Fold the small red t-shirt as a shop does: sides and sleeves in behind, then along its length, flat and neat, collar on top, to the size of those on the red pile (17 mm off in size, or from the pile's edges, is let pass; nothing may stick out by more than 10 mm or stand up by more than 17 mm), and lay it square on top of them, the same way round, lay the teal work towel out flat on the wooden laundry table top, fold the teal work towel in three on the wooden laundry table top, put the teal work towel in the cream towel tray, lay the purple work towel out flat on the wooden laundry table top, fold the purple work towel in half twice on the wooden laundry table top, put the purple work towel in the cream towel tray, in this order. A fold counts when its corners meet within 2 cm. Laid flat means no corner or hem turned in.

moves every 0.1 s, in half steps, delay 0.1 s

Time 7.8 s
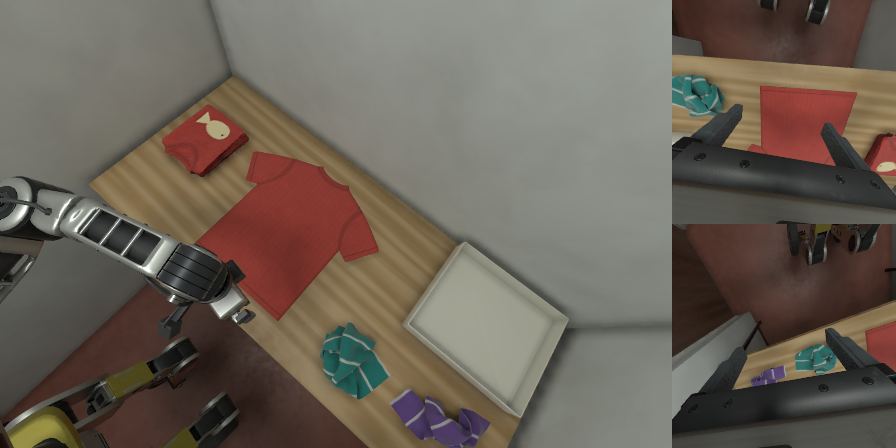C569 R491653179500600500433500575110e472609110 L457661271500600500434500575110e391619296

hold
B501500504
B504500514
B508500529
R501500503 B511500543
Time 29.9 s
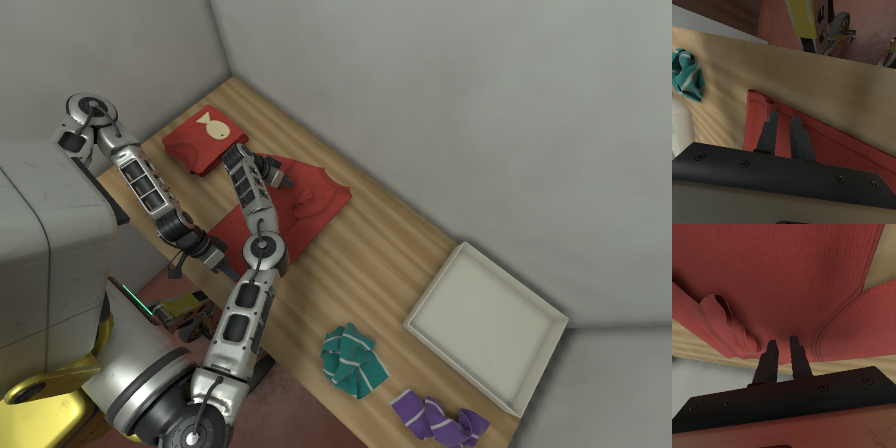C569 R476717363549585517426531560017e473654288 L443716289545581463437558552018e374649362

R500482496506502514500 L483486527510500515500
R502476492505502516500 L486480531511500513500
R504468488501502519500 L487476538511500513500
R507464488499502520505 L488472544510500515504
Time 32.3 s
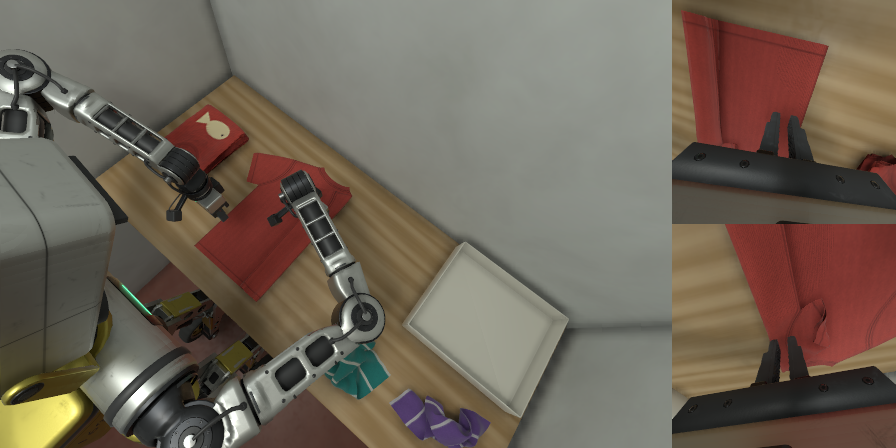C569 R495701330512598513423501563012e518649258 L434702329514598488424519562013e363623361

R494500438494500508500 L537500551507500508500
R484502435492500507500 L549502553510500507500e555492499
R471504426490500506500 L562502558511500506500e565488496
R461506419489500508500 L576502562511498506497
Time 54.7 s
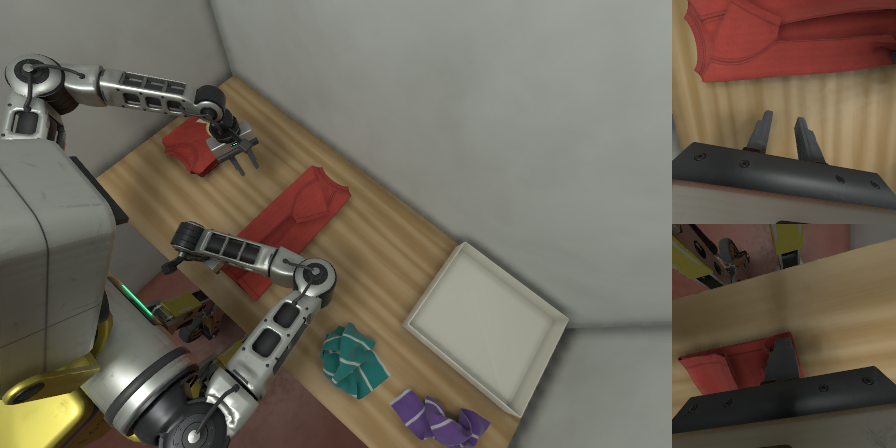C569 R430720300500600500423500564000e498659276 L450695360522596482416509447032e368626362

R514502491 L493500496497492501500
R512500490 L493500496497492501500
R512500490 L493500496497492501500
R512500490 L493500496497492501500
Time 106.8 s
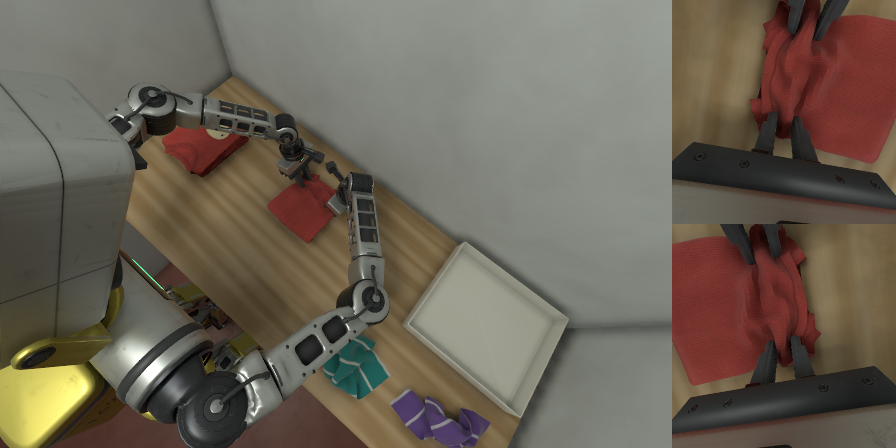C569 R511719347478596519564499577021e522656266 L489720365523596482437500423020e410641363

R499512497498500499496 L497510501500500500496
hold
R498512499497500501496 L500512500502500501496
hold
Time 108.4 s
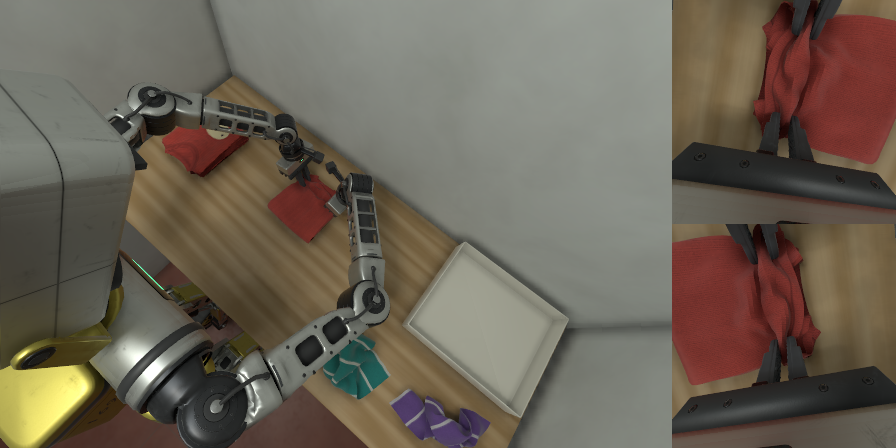C569 R511719347478596520564499577009e522656265 L489720365523596482436501423013e410641364

hold
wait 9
R500508500503502495505
R504504502509504491511
R507502504512504490500
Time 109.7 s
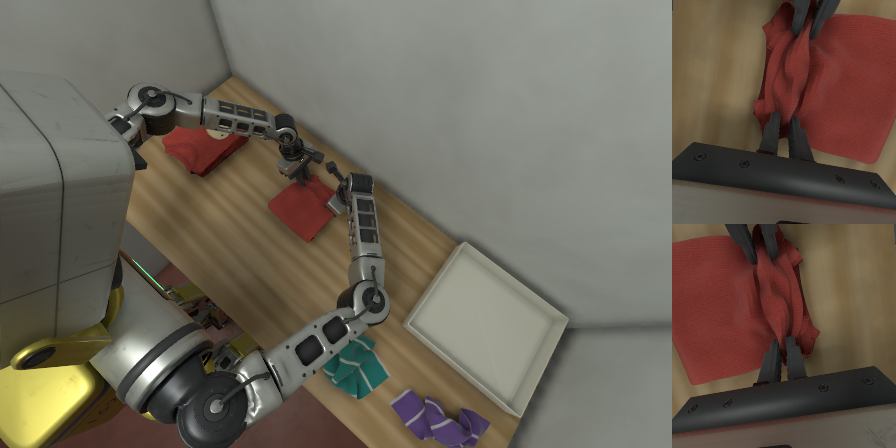C569 R511719347479596521564497577014e522656265 L489720365524595482436501423013e410641364

R508502506512504490512
R508502511509504491500
R510502512505504496514
R513502514500500500500
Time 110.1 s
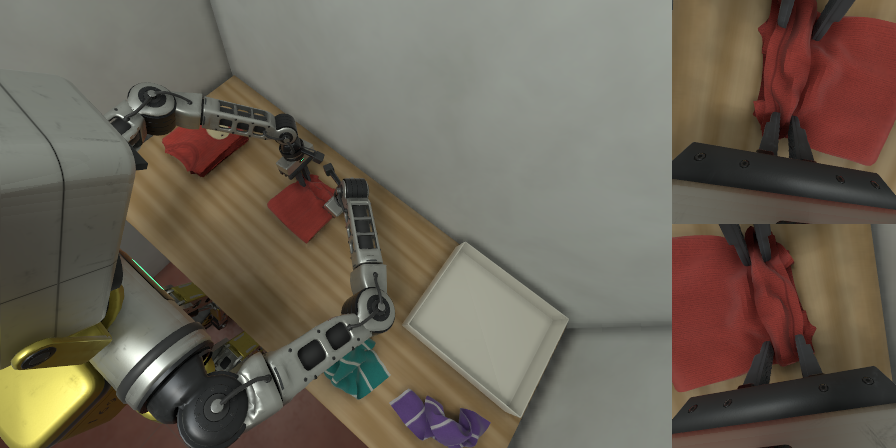C569 R512719348486595529566487574032e524656262 L489720365523596482436501423013e410641364

R511504513496498503514
R510504515496498503500
R508506511494498503504
R507508508489496508500
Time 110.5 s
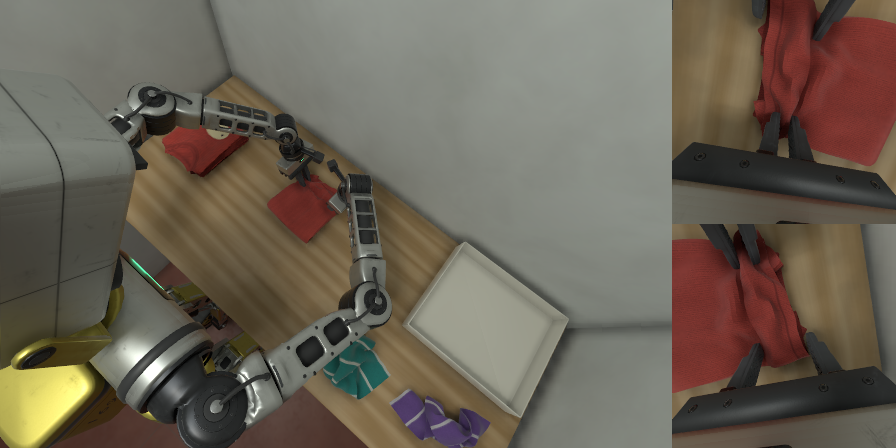C569 R515718351485595528565489575060e522655265 L489720365523596482436501423013e410641364

R504510505485494512500
R501510503485494512500
R501510503485494510500
R502508501488494510500
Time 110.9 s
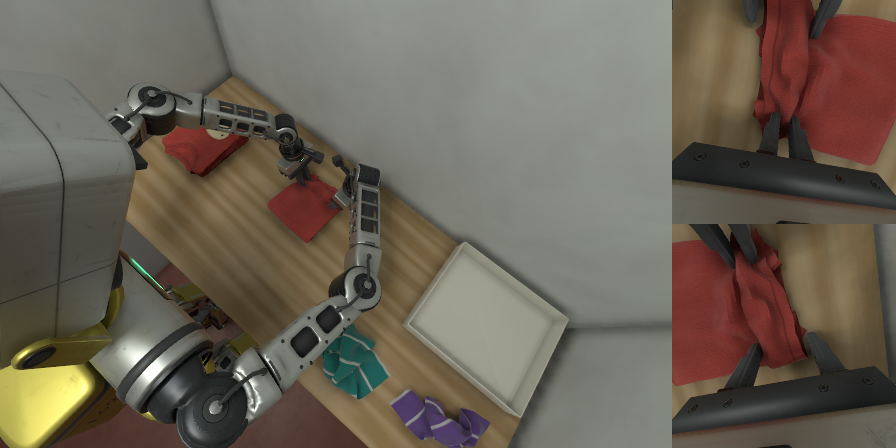C569 R515719352478596519563500577064e517654273 L489720365523596482436501423013e410641364

R502508501489496508500
R502506501493498505500
hold
hold
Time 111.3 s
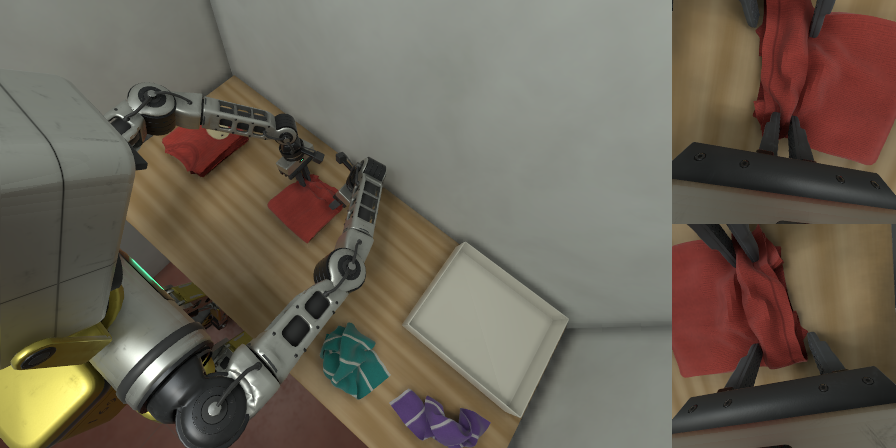C569 R515720352471595509560511579064e510652281 L489720365523596482436501423013e410641364

hold
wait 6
R500506500
R498506499499498502497
R497506496
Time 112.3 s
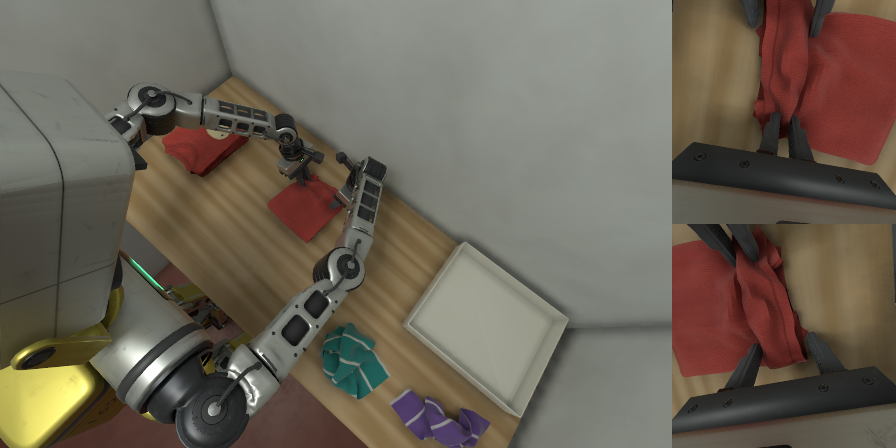C569 R515720352470595509560511579064e510652281 L489720365523595482436501423013e410641364

R494508495496498503500
R492506494496498503496
R491506491495498504500
R491506491495498504496
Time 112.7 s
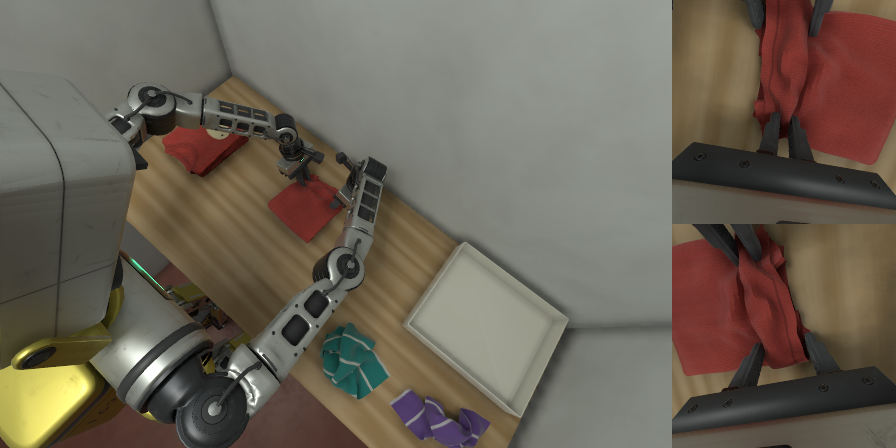C569 R515720352469595508560513579057e510652281 L489720365523596482436501423013e410641364

R491508491493498505500
R491508491493498505496
R489508490493498505500
R490506488493498505496
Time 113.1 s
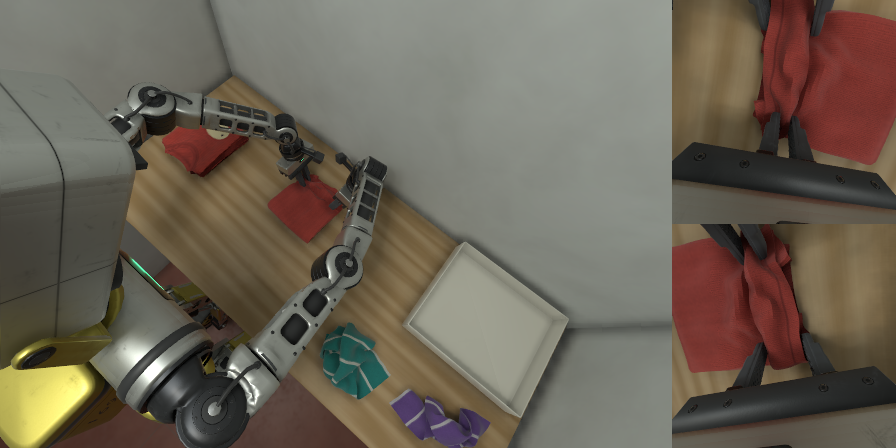C569 R514720350467594505559516580051e509652282 L489720365523595482436501423013e410641364

R489506487492498507500
R489504490495498506496
R489504490495498504500
R491504491496498503496
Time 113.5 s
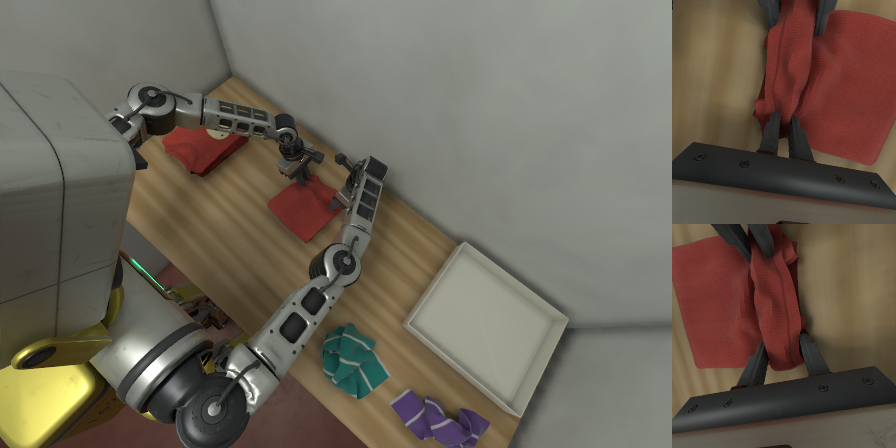C569 R513720349465594502557520580043e508652282 L489720365523595482436501423013e410641364

hold
R496504495499500502496
hold
R498504499497500501496
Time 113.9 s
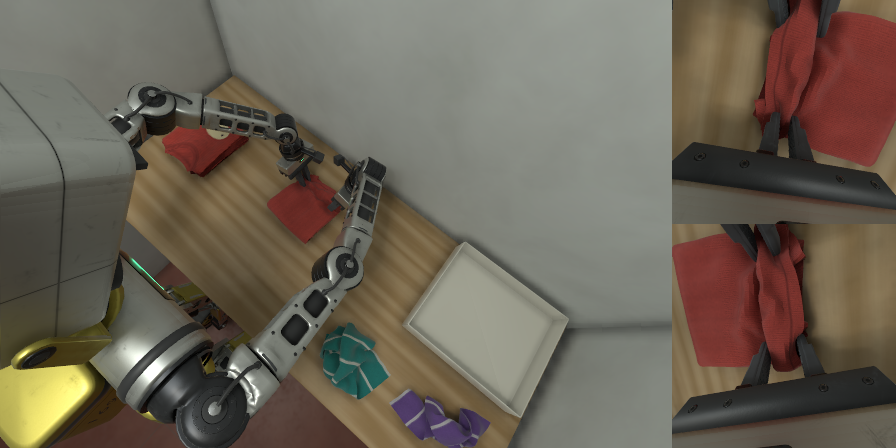C569 R512720348464593501556521580036e509653281 L489720365523595482436501423013e410641364

R498506499
R497506501500500500496
hold
R500506500500500500496
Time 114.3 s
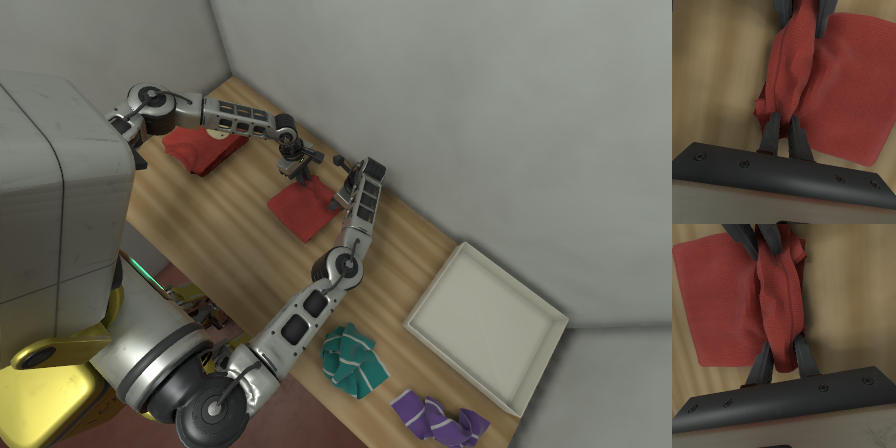C569 R512720347464593500556522580028e509653281 L489720365523595482436501423013e410641364

hold
R500506500500500500496
hold
R501504503500500500496
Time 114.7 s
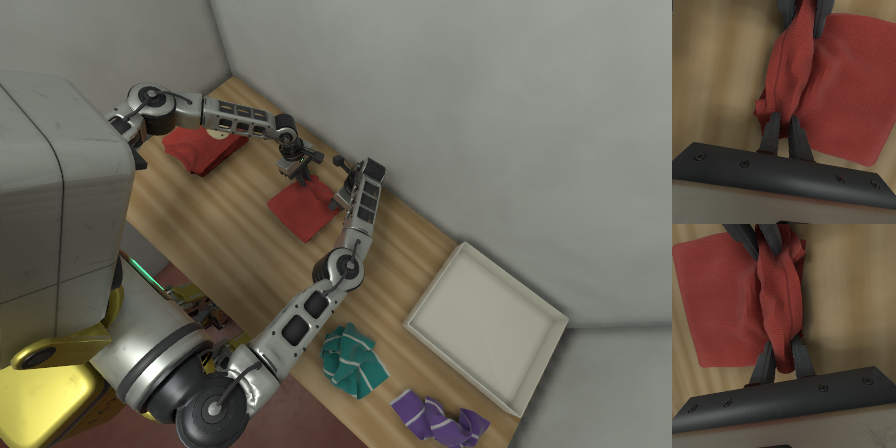C569 R511720347464593500556522580022e509653280 L489720365524595482436501423013e410641364

hold
R501506503500500500496
hold
R502506501500500500496
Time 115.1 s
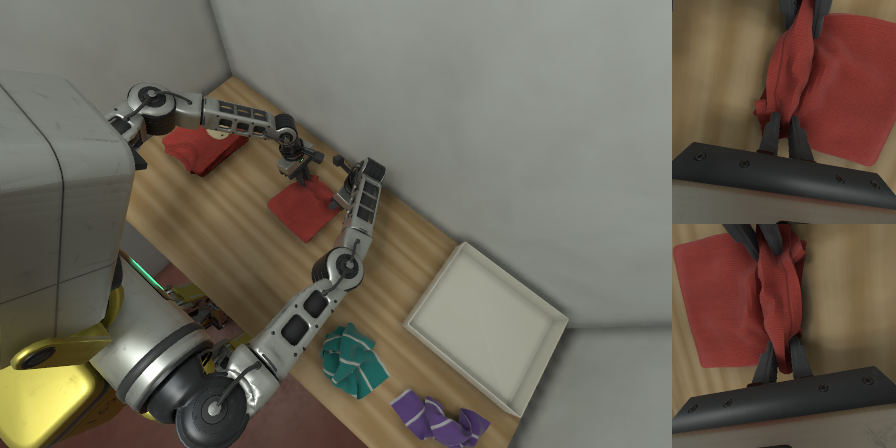C569 R511720347463593500556522580018e509653281 L489720365523595482436501423013e410641364

hold
R501506503501500498496
hold
hold
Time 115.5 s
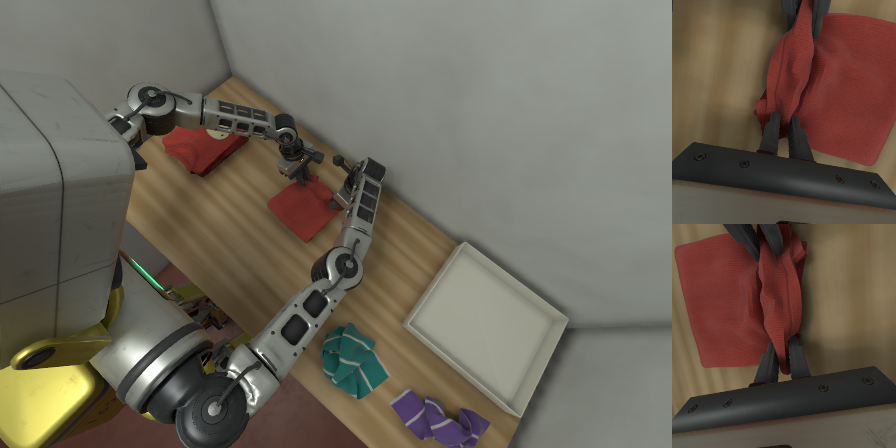C569 R511720347463593500556522580015e509653281 L489720365524595482436501423013e410641364

hold
R502506501500500500496
hold
R504506502500500500506
hold
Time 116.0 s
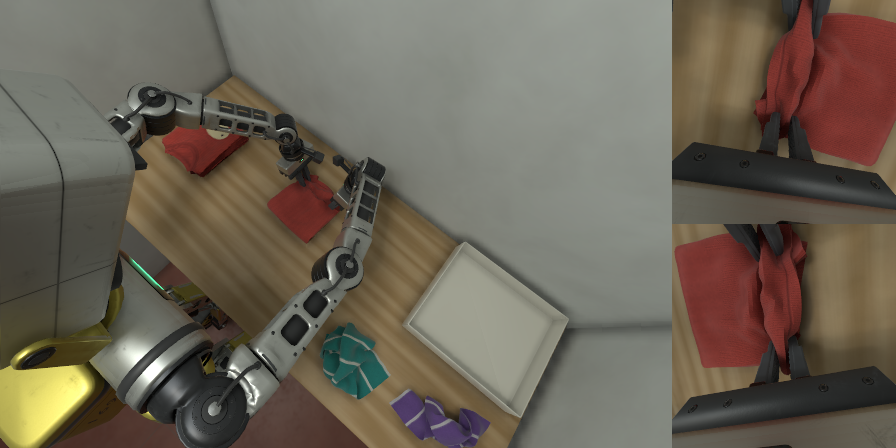C569 R511720347463593500556522580013e509653281 L489720365524595482436501423013e410641364

hold
R502502501504502497500 L497506501
R502496501 L496502500
R501492498504502497500 L496496498498498504500
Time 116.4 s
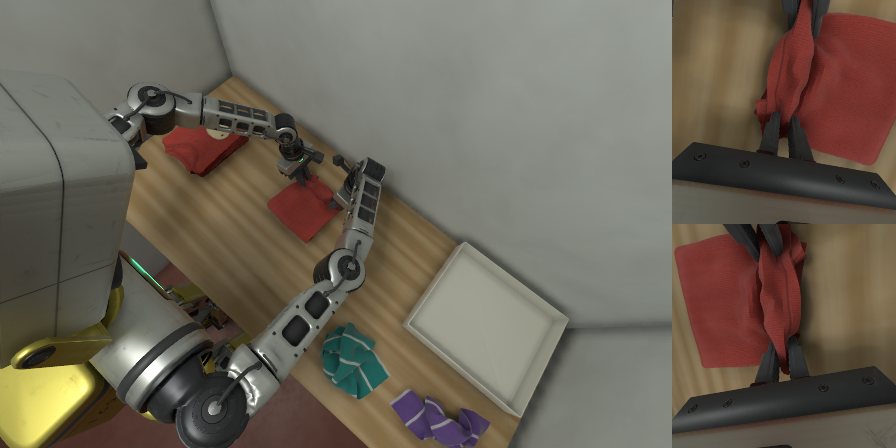C569 R511720347464593501557521580013e510653280 L489720365523596482436501423013e410641364

R500486500505502496506 L496490498
R499484497505504494500 L497484496499500502506
R497480496505504496506 L496482495
R497480494506502497500 L494480495
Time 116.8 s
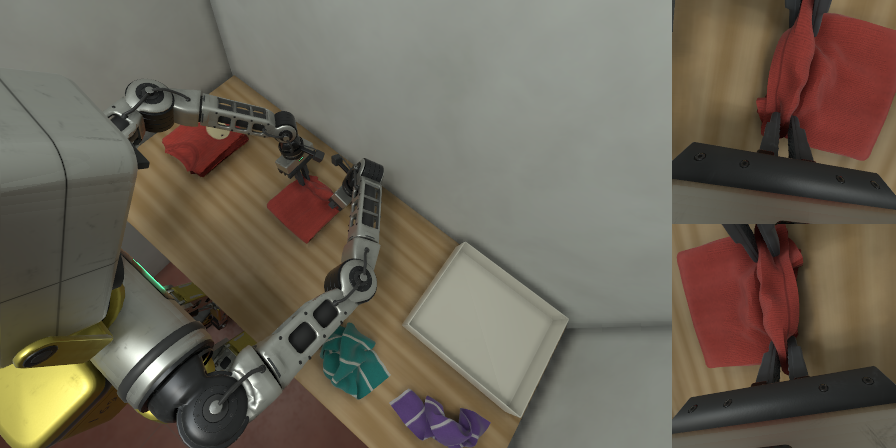C569 R511717347467594504559517579011e515653275 L488718365522596481437499423012e409639364

R495480493506502497500 L492480494
R493482492505502496500 L492480494
R491482491505502496500 L491482491
R492482489505502496500 L489484490
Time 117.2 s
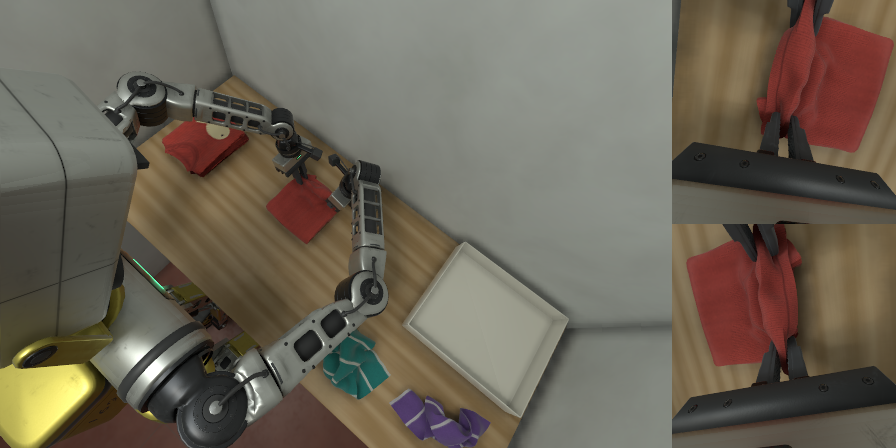C569 R509712345470595509561512579011e520653269 L487713363522596481437499423012e407636365

R492484489504502497500 L490484488
R492486489504502497500 L492484489
R492488489504502497500 L491488491
R492490489504500497500 L493492492
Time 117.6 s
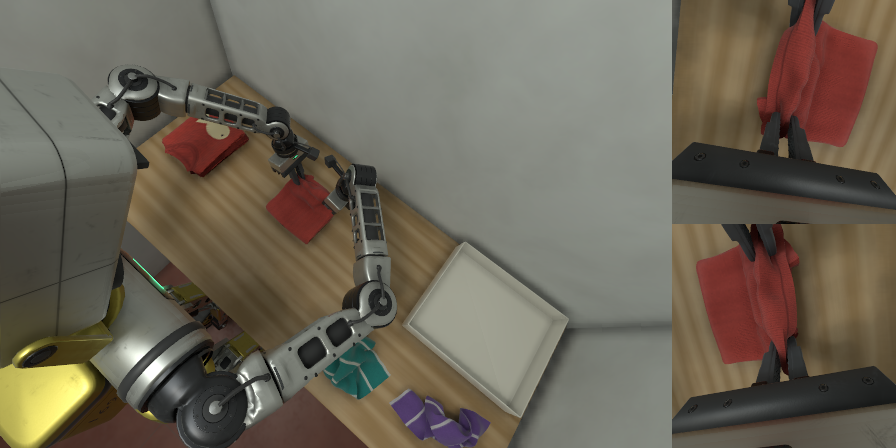C569 R508709343473595512562508578011e524652265 L485709361522596481437499423012e405633367

R493492492 L495492493
L496496495
hold
hold
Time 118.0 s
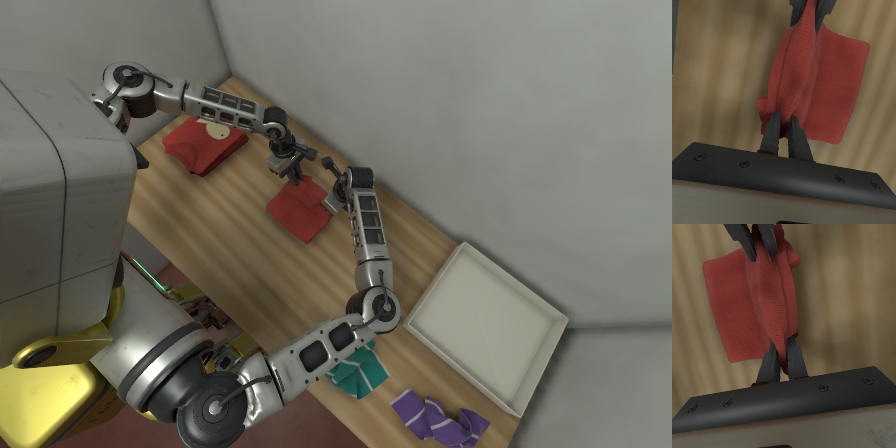C569 R507708341474596513562506578011e526651262 L483708359522596481437499423012e403632367

L500500500
R501498498 L500498500
R497492494503502499500 L497492496
R492486489504502497500 L493486492
R489480487 L489480487
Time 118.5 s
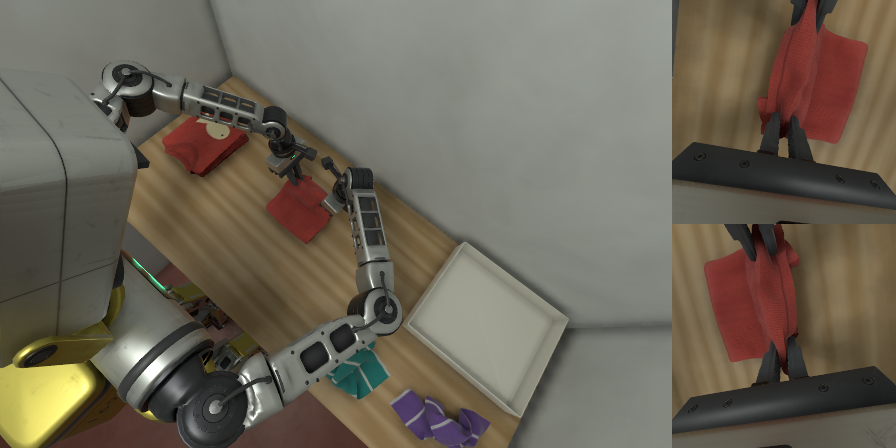C569 R506706340474595515563505578011e526651261 L483707359522596481437499423012e403631368

R487476486503500499500 L488476485502500501500
R486472484504502497500 L486472484
R485470481504502497500 L485468481
R483466480503500499500 L485464481
